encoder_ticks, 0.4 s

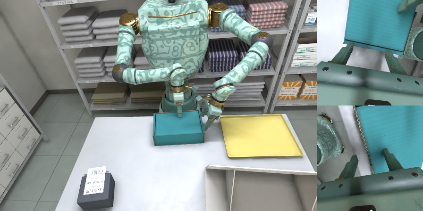R joints 70 12 -80 97 91 -116 28, 452 4 77, 20 1 -98, 98 2 20, 64. L joints 90 33 -101 82 120 -68 -26, 536 116 85, 1 -37 -93, -100 -2 0, 81. Torso joints 337. Base. Camera 1234 9 827, -74 -10 -66, -3 99 -11
2845,2184,1135,3154,3087,733,2364,64,3069,2426,900,2985,3418,1271,1748,81,337,0,0,2048

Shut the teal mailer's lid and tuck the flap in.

2920,2243,1146,3283,3153,664,2457,63,3094,2429,895,3012,3420,1257,1793,80,336,0,0,2048
